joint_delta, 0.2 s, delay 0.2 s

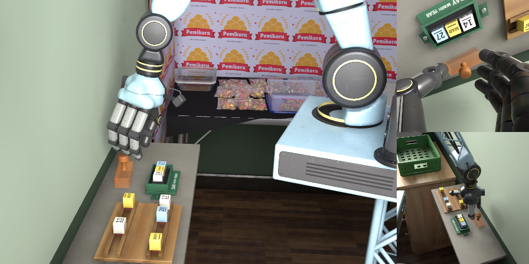R joints -9 17 12 134 -5 20 -59, 523 175 103, 15 9 -99, 11 99 10, 48, tips 0 -37 176, 30 35 178, 0 35 179, -30 35 178. Torso joints 511. Camera -30 1165 599, 34 -86 -38, -93 -38 2

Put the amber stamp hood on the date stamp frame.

R651535639471476498196500t500500500i500500500r500500500
